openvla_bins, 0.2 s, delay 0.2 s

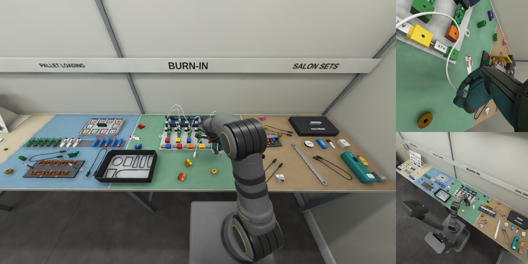R 118 123 748, 10 96 24, 63 -25 74, 0, tips 15 31 90, 16 44 91, 5 38 53. Base. Head 0 48. Camera 699, 0 -67 -74

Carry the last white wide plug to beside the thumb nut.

130 136 135 128 128 128 1 128 128 128 128 128 128 128 128 128 128 128 128 128 128
